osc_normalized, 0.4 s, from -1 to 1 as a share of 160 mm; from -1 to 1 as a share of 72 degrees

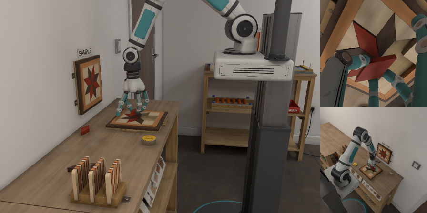R 516 86 65, -5 1 -100, -94 33 5, 33, tips 0 -24 146, 93 -30 143, 15 20 146, -15 20 146, -94 -31 143. Base. Camera 185 1283 465, 17 -94 -30, -98 -18 0

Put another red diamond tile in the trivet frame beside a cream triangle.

[-0.168, -0.270, -0.054, -0.002, 0.008, -0.054, 0.77, 0.000, 0.000, 0.000, 0.000, 0.000, 0.000, 0.000, 0.000, 0.000, 0.000, 0.000, 0.000, 0.000, 0.000, 0.000, 0.000, 0.000, 0.000]
